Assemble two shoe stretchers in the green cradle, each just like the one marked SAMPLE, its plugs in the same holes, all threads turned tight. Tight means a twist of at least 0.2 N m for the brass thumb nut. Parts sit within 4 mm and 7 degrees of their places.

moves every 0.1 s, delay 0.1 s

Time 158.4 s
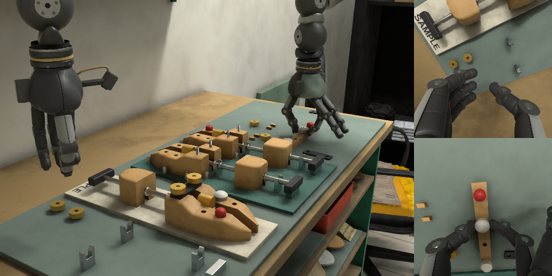C520 R561595532501600500584499446019t500480645i523598633m500516646r477599632e620484553 L443570417501600500548499412019t500519645i523482647m500482647r477482647e483475359

R486466492500477501500i500493505r500493505
R475461486500467500500i500493505r500493505e475475492
R463468480501459499500i500493504r500493504e460475488
R455478477501455500500i500493504r500493504e451481483
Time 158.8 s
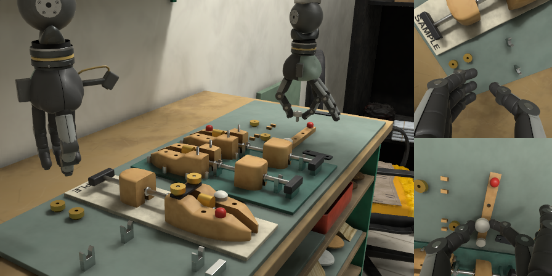C520 R555582529500600499597500476019t500480645i523591638m500516646r477592638e616477552 L444570417501600500548499412019t500519645i523482647m500482647r477482647e483475359

R453488476500453500500i500493504r500493504e448487479
R455494476500453500500i500493504r500493504e451491477
R456497476500452500500i500494503r500493504e452493474
R455498476500452501500e454493471
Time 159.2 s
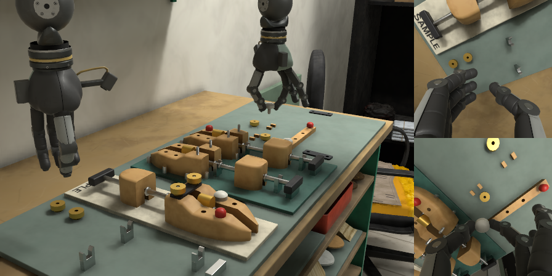C520 R535576519501600500590499544019t500480645i523583643m500516646r477584642e595470543 L443571417501600500548499412019t500519645i523482647m500482647r477482647e483475359

R453500476499453501500
R451502475500454500500i500498501
R452505475500460501500
R456509477500467501500
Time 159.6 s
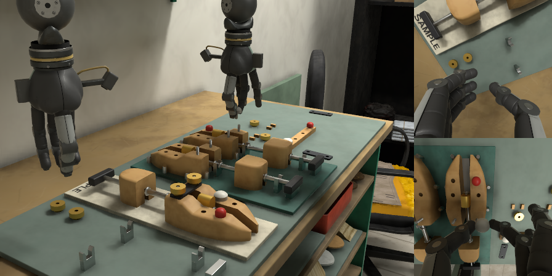C520 R514577509501600500539500592019t500480645i523579645m500516646r477579645e575468529 L443570417501600500548499412019t500519645i523482647m500482647r477482647e483475358

R472515485500479501500
R488519493500490501500
R498512499500497501500
R502504501500499501500
